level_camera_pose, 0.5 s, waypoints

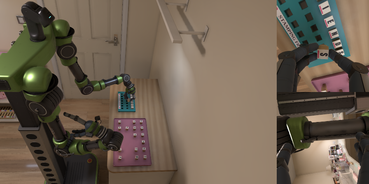R -257 829 602, -97 11 22, 10 99 -3, 126, tips 0 -75 146, 12 74 147, -12 74 147. L 40 1318 1277, -6 100 2, 92 6 -40, 17, tips 0 17 145, 12 -17 146, -12 -16 146. Base. Camera 1410, 7 69 72, 100 -10 0
R436707400403511522510599497126t500500500i500500500m500500500 L510829569494600502592506460017t500500500i500500500m500500500 B500500500

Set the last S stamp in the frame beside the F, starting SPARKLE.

L505832600497600501600503501002t500488496i500509496m500510496
